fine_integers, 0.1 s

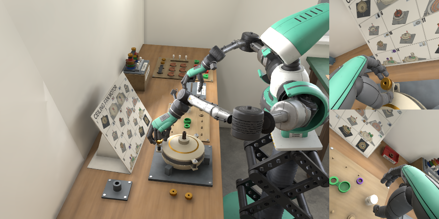R 442 -209 149, 0 1 -100, 100 1 0, 51, tips 15 14 124, 23 80 125, 6 80 125, -10 40 66, -22 39 60. L 566 183 103, 0 0 -100, -91 -42 0, 34, tips 15 -22 124, 24 -71 125, 7 -71 125, -10 -40 66, -21 -39 59. Base. Camera 456 1283 926, 7 -85 -52, -99 -10 3
44178,-20852,14949,-22105,-22269,-62,5144,1478,1355,12437,2327,7998,12547,635,8002,12532,-991,3976,6610,-2174,3906,5955,56589,18252,10312,26443,-16959,63,3440,1460,-2191,12415,2371,-7115,12518,668,-7146,12489,-985,-4014,6594,-2121,-3854,5934,0,0,0

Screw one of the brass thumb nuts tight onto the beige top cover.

44232,-20887,15079,-22103,-22272,-80,5125,1484,1412,12437,2325,7956,12548,630,7933,12538,-993,3980,6581,-2156,3908,5908,56730,18244,10439,29900,-9806,59,3436,1457,-2211,12418,2368,-7051,12517,677,-7198,12496,-984,-3995,6593,-2076,-3864,5919,4,4,-2
